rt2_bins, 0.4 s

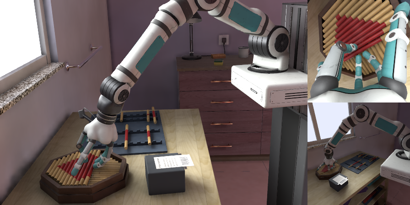R 731 208 69, 36 -8 -93, -92 14 -37, 23, tips 0 -19 147, 105 -34 136, 11 16 147, -12 16 147, -107 -35 134. Base. Camera 649 1249 588, -11 -94 -31, -99 13 -4

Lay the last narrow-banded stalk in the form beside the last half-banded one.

0 128 128 150 137 167 129 219 128 128 128 129 128 128 128 128 128 128 128 128 125 127 125 128 128 128
